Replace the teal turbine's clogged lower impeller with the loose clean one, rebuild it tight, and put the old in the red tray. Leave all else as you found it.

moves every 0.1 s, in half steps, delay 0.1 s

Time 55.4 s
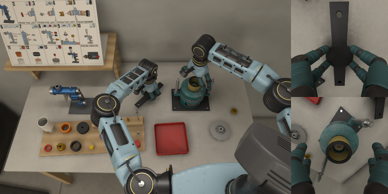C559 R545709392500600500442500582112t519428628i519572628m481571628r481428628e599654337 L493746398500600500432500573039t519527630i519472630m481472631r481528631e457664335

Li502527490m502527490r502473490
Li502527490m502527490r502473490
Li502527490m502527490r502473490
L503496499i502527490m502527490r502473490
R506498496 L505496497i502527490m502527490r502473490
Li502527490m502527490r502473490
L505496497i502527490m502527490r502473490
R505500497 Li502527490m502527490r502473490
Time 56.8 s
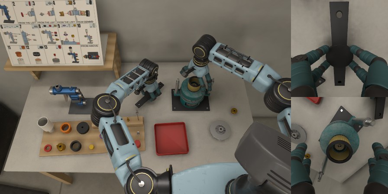C559 R546709392500600500442500581112t519428628i519572628m481571628r481428628e600654337 L494745398500600500432500573039t519527630i519472630m481472631r481528631e457664335

R501550496 L503518499i502527490m502527490r502473490
R501564496 L501516498t499491498i501517495m501517495r501483495
R501570496 L501510498t500498500i500503500m500503500r500497500
R503562497 Lt500501500i500498500m500498500r500502500
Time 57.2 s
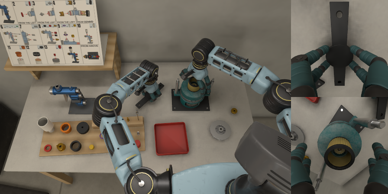C559 R546715392500600500442500582112t519428628i519572628m481571628r481428628e600657337 L494748398500600500432500573039t519528630i519472630m481472631r481528631e458666335

R503548497 L501498498t500503500i500496500m500496500r500503500
R503532499502498501500 Lt500507500i500493500m500492500r500507500
Lt500508500i500492500m500492500r500508500
Li500494500m500494500r500506500
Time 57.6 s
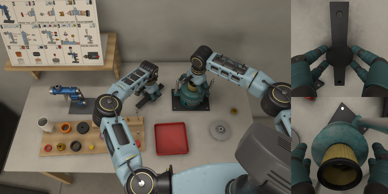C559 R546724392500600500442500581112t519428628i519572628m481571628r481428628e600661338 L494749398500600500432500573047t519532630i519468631m481468631r481532631e458666335

Lt500502500i500497500m500498500r500503500
Rt500509503i500490503m500491503r500510503
R503500497t500512503i500488503m500489503r500513503
Rr500511503
